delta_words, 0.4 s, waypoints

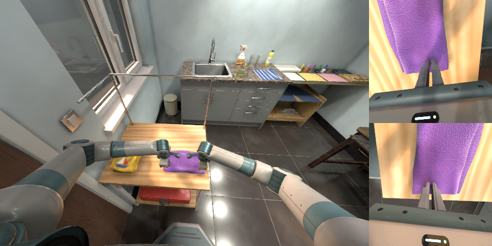R 109 804 387, 1 99 15, 7 -15 99, 7. L -114 804 402, 1 99 14, -7 15 -99, 8. Base. Head 4 45. Camera 1628, 0 71 70, 100 0 0

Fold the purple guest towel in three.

R left 2 down 4 near 31 tipaway 0 open 2 L left 3 down 5 near 30 tipaway 0 open 1 B500500500 E500500
